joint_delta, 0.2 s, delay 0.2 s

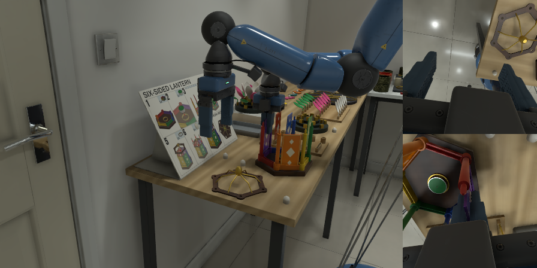R joints -34 21 70 0 -92 -55, 480 57 118, 0 -1 -100, 100 -1 0, 6. L joints 27 18 97 0 -114 -27, 483 417 235, 0 0 -100, 0 -100 0, 94. Torso joints 832. Base. Camera 126 1092 489, 48 -81 -34, -86 -51 0

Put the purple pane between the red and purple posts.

R500504452500547500498 L500500500500500500500 B500500500
